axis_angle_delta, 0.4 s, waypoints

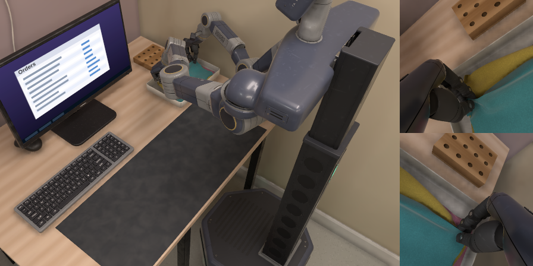R 616 -304 768, -21 5 -98, 98 2 -21, 0, tips 16 39 125, 23 52 126, 8 52 126, -10 42 58, -21 40 52. L 613 -107 768, -21 -5 -98, -98 -2 21, 0, tips 13 -40 124, 21 -52 126, 4 -51 124, -10 -42 58, -22 -41 53. Base. Camera -209 850 1843, 37 -56 -74, -81 -59 4

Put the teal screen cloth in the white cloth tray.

right position: 0.9 -0.1 0.5; rotation: 0.01 -1.00 -0.03 1.6; gripper: 1.4; thumb: -0.1 -0.9 -0.1; index: 0.1 1.2 -0.1; middle: -0.2 1.2 -0.1; ring: 0.0 -0.1 0.6; little: 0.0 -0.1 0.5
left position: 0.9 0.0 0.5; rotation: -0.21 -0.98 0.00 1.7; gripper: 1.9; thumb: 0.2 1.2 0.0; index: 0.3 -1.4 -0.1; middle: 0.2 -1.4 0.1; ring: 0.1 0.1 0.6; little: 0.0 0.1 0.6
base: 0.0 0.0 0.0
